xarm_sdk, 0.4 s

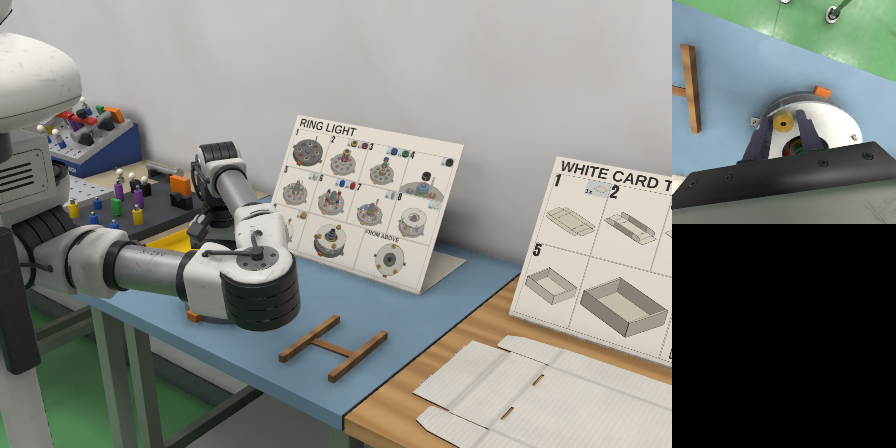R 557 -51 78, 1 0 -100, -51 86 0, 34. Base. Camera -219 -927 668, 72 58 -38, 62 -78 -2
arm.set_servo_cartesian([557.5, -50.8, 78.0, -179.9, 0.3, -149.5])
arm.set_gripper_position(265)
base.move(0.0, 0.0, 0.0)

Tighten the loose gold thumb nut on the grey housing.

arm.set_servo_cartesian([557.8, -51.3, 77.9, -179.8, 0.3, -151.1])
arm.set_gripper_position(0)
